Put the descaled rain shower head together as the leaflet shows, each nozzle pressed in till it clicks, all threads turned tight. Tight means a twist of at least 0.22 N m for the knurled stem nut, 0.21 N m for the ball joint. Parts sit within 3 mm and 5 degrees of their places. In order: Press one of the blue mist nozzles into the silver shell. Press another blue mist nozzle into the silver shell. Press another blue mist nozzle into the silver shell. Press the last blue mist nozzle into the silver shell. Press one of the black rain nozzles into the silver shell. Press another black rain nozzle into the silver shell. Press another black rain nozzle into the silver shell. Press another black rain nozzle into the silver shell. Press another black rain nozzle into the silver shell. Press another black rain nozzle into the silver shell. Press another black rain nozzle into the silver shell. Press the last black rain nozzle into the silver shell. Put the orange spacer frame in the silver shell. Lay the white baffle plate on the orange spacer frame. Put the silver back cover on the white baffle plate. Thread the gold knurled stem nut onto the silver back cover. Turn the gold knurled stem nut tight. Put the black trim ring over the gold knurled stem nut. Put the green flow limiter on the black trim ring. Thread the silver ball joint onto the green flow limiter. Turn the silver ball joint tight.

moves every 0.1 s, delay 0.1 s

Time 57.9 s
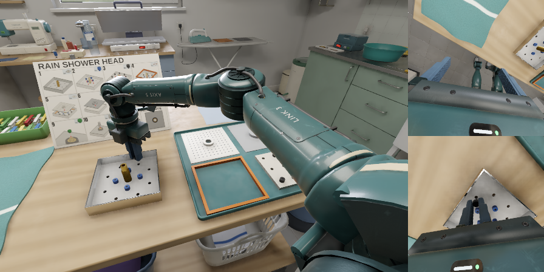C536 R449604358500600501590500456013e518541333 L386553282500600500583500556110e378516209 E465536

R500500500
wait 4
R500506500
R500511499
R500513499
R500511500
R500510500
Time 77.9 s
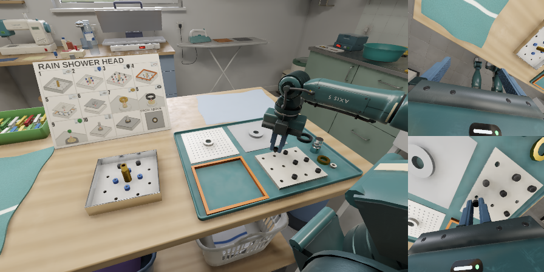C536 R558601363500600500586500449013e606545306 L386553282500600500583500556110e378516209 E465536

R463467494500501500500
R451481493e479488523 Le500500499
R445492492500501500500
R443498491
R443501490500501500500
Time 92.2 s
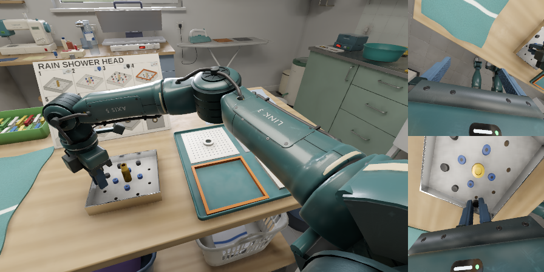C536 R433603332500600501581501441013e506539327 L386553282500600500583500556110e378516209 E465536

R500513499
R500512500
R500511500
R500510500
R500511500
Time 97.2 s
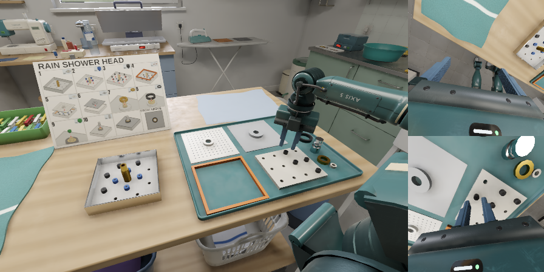C536 R569602366500600500586500449025e608546304 L386553282500600500583500556110e378516209 E465536

hold
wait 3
R501509500
R502517500
R502518500
R501513500
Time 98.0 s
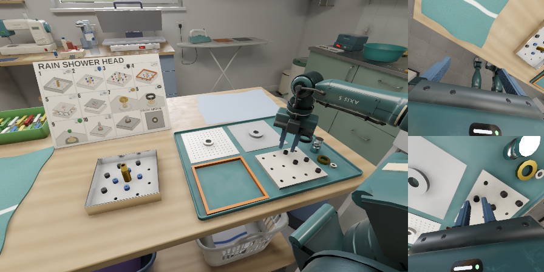C536 R569606366500600500586500449025e608546304 L386553282500600500583500556110e378516209 E465536

R500507500
hold
hold
R500500500500500500475
hold
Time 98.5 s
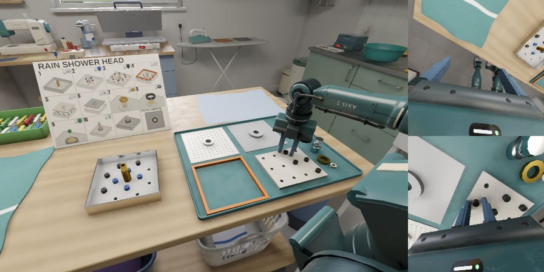C536 R569609366500600500586500449025e608546304 L386553282500600500583500556110e378516209 E465536

hold
hold
hold
hold
R500498500
R500490500
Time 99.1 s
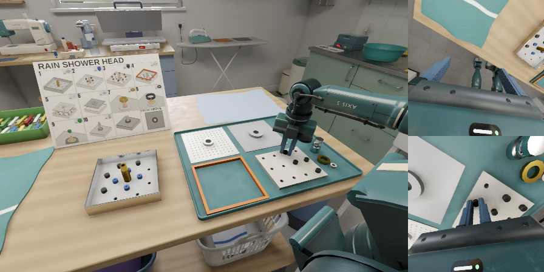C536 R569609366500600500586500449013e608546304 L386553282500600500583500556110e378516209 E465536

R499478500
R494465498
R486457495
R471463490
R457474486500499500500
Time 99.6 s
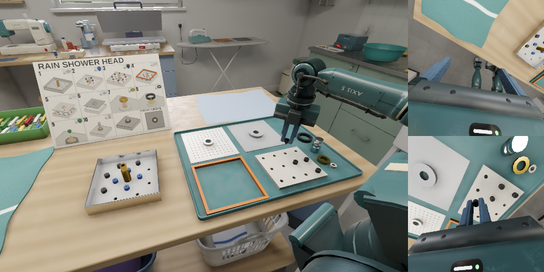C536 R565594365500600501586500449013e608545304 L386553282500600500583500556110e378516209 E465536

R448487483
R446496482500499500500
R445501482500499500500e480489522 Le500500501
R444501482499498501500e477486523
R445500482
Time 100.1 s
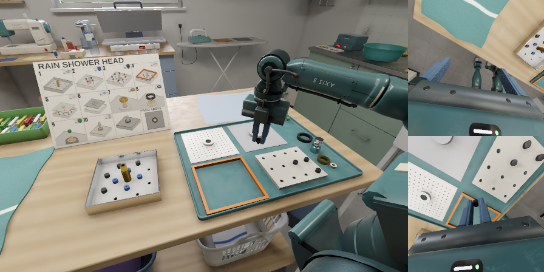C536 R538589357501600501587500450013e600542313 L386553282500600500583500556110e378516209 E465536

R445501481
R445501481500499500500
R444500481
R445500481500498501500e460487521
R445500482
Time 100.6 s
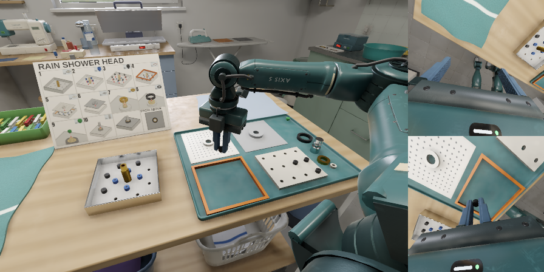C536 R510589347501600501588499452013e583536326 L386553282500600500583500556110e378516209 E465536

R445500482
R444501481500499500500
R445500481
R446500481500498501500e448492507
R445500481
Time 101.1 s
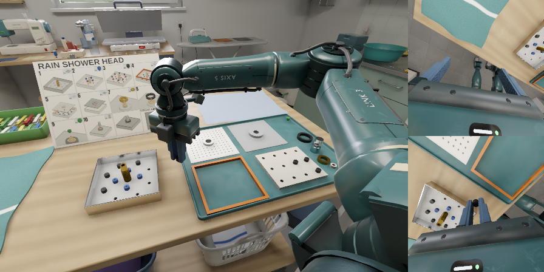C536 R481589338501600501589499453013e557530335 L386553282500600500583500556110e378516209 E465536

R445500481
R445501481500499500500
R447503481
R451511483500499501500
R457520485500499501500
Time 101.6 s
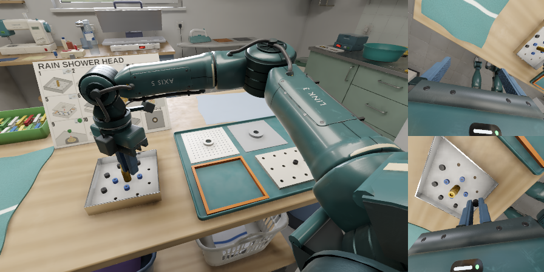C536 R453590329501600501589499455013e529529334 L386553282500600500583500556110e378516209 E465536

R471526491
R485528495
R495523499
R499516500
R499507500
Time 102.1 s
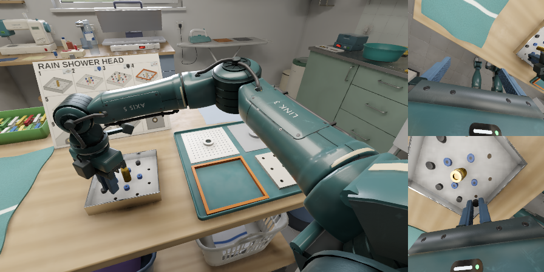C536 R442602326501600501590500456013e515536331 L386553282500600500583500556110e378516209 E465536

R500502500
hold
hold
hold
R500500500
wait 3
R500507499
R500513498
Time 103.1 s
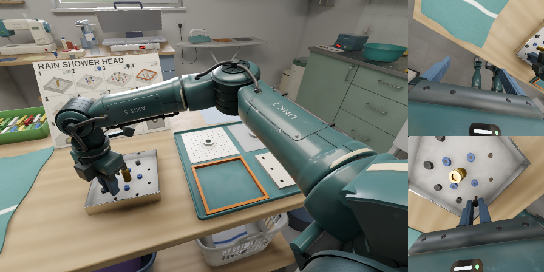C536 R442603326500600501590500456013e515537331 L386553282500600500583500556110e378516209 E465536

R500515499
R500512500
R500511500
R500511500
R501512500
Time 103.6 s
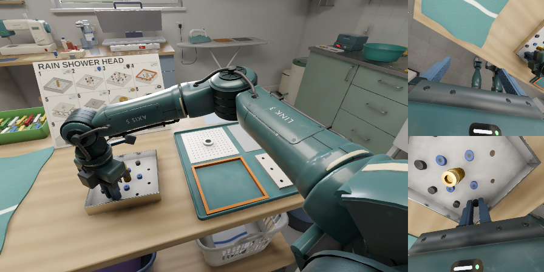C536 R442609326500600502590500456013e514540332 L386553282500600500583500556110e378516209 E465536

R501513500
R501511500
R501509500
R500504500
R500499500e498494499
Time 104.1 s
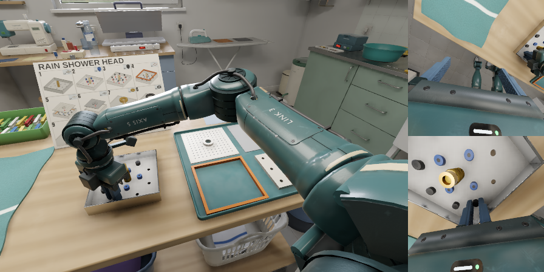C536 R442610326500600502590501456013e514541332 L386553282500600500583500556110e378516210 E465536

R500498500e498494499
Re500498500
hold
hold
hold
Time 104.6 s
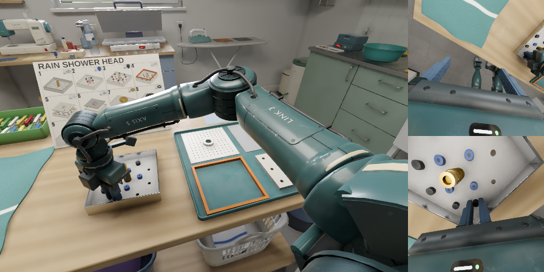C536 R442610325501600501590500456013e514540331 L386553282500600500583500556110e378516209 E465536

R500498500500500500510
R500498500500500500509
hold
hold
R500499500
R500491500
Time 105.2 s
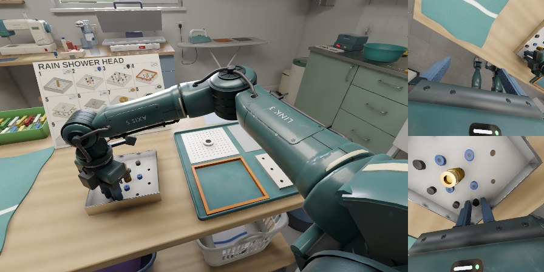C536 R442610325501600501590500456022e514539331 L386553282500600500583500556110e378516209 E465536

R501480500500500500503
R508467502
R518461504
R533468508
R545480511500501500500
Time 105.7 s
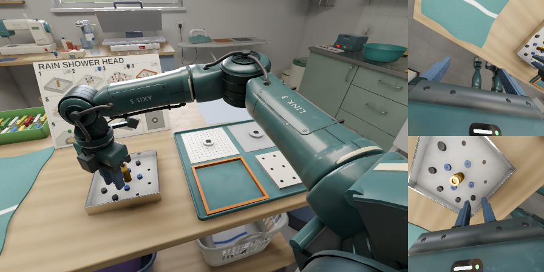C536 R447596326500600501590500456025e518533332 L386553282500600500583500556110e378516209 E465536

R553491514
R554497514500501500500
R556500514e555498502
R556501514500501499500
R555501514500501499500
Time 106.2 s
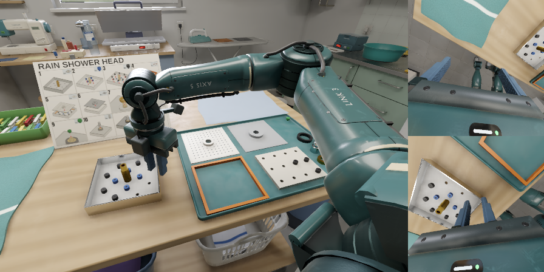C536 R474592332500600501589501455025e545530336 L386553282500600500583500556110e378516209 E465536

R556501514500501499500
R555500514500501499500
R555500514
R555500514500501499500
R555500514500502500500
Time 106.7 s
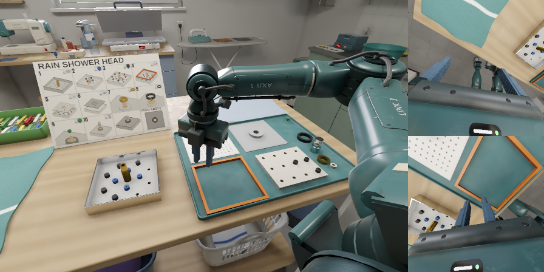C536 R503592339500600501588501453025e574534331 L386553282500600500583500556110e378516209 E465536

R556499514
R555500513500501499500
R555500513
R555500513500501499500
R555499513
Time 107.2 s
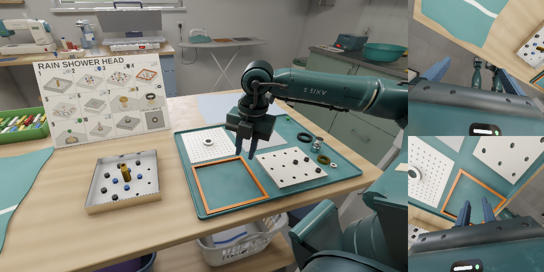C536 R532592345500600501588501452025e597541316 L386553282500600500583500556110e378516209 E465536

R555500513500502499500
R555500513
R555501513e517513472
R552505512499501500500e514512476
R546511511e510509481
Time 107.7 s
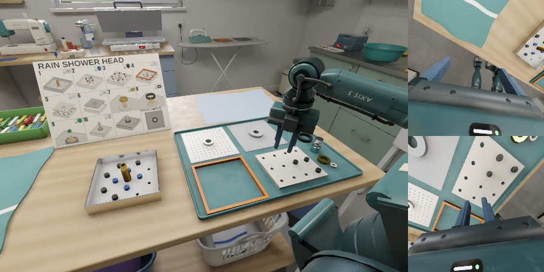C536 R560592352500600501587501450025e610547300 L386553282500600500583500556110e378516209 E465536

R534518508500501499500e508506484
R521522505e504505491
R509519503
R503513501
R501507500
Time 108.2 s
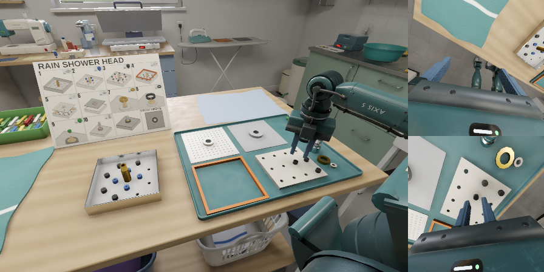C536 R573601355500600500586500449025e614550293 L386553282500600500583500556110e378516209 E465536

hold
hold
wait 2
R499508500
R498516499
R499518499
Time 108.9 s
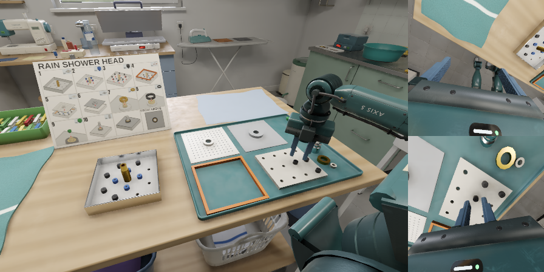C536 R573604355500600500586500449025e614550293 L386553282500600500583500556110e378516209 E465536

R500513500
R500507500
hold
hold
R500500500500500500475
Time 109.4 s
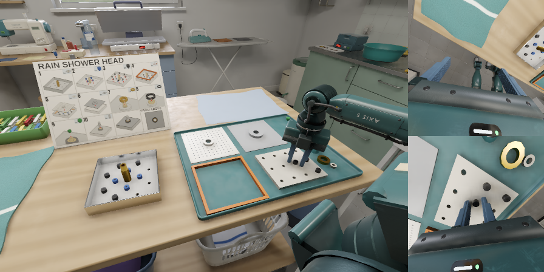C536 R572609354500600500586500449025e614550293 L386553282500600500583500556110e378516209 E465536

hold
hold
hold
R500498500
R500490500
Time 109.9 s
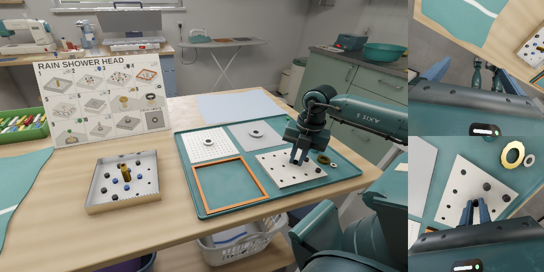C536 R572609354500600500586500449013e614550293 L386553282500600500583500556110e378516209 E465536

R499479500
R494465499
R486457496
R470463493
R457475490500499500500
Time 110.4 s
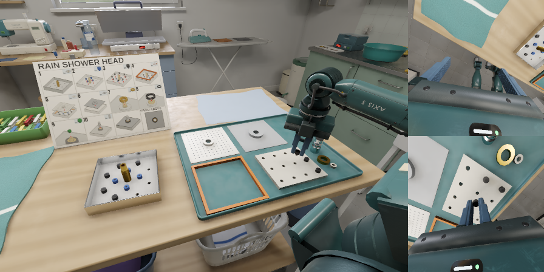C536 R570596354500600501586500449013e613549294 L386553282500600500583500556110e378516209 E465536

R448487488
R445496488500499501500
R443500487500499501500
R443501487500498501500
R443500487e470484533 Le500500501
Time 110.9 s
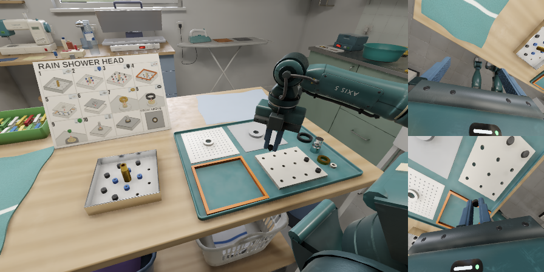C536 R545589348500600501587500450013e605544307 L386553282500600500583500556110e378516209 E465536

R444501487499499500500e465482533
R444500487500499500500e463481531
R443501486500498501500
R444500487
R444500487500499501500
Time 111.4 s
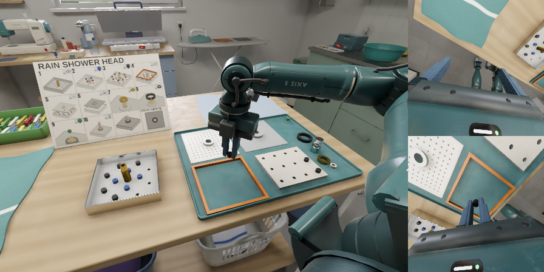C536 R515589342501600501588500453013e587535324 L386553282500600500583500556110e378516209 E465536

R443500487
R443500486500498501500
R445500487e446490513
R445501487e445491509
R444501487500499500500e444493505
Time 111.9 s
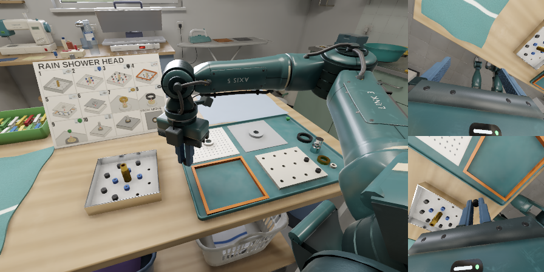C536 R486589335501600501589500454013e560530334 L386553282500600500583500556110e378516209 E465536

R445503486
R450511487500498501500
R458520489
R472527493
R484528497
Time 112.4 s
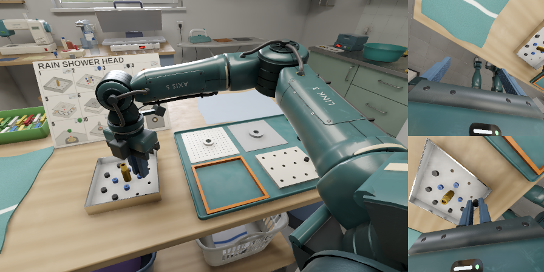C536 R460593329501600501590500456013e533530335 L386553282500600500583500556110e378516209 E465536

R494522500
R499514500
R501507500
hold
hold
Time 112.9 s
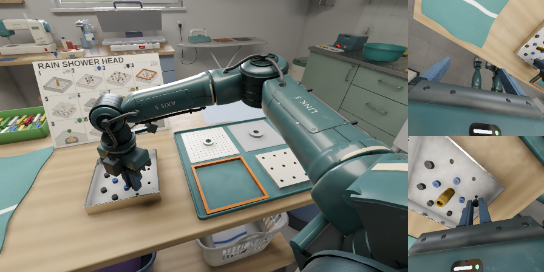C536 R456603329500600502590500456013e528535335 L386553282500600500583500556110e378516209 E465536

hold
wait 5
R499507500
R499513499
R500515499
R500512499
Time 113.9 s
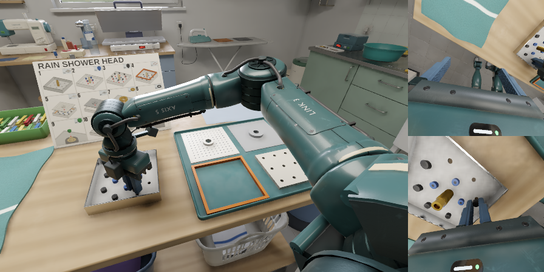C536 R456606329500600502590501456013e527536335 L386553282500600500583500556110e378516209 E465536

R501511500
R500511500
R501512500
R501513500
R501511500
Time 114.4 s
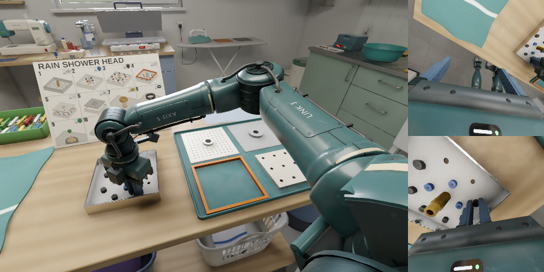C536 R456610329500600502590501456013e527539336 L386553282500600500583500556110e378516210 E465536

R501509500
R501504500
R500499500
R500498500
hold
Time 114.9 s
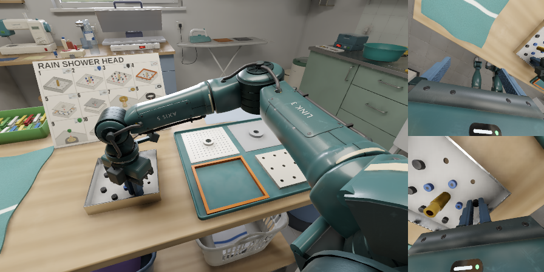C536 R456610328500600502590500456013e527538335 L386553282500600500583500556110e378516209 E465536

hold
hold
hold
R500498500500500500510
R500498500500500500509
R500499500
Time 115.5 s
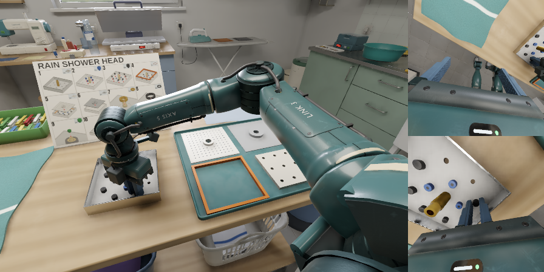C536 R456609328500600502590500456020e527539335 L386553282500600500583500556110e378516209 E465536

hold
R500495500
R500485500
R506471501500500500503e509482500
R515461504
R529462508
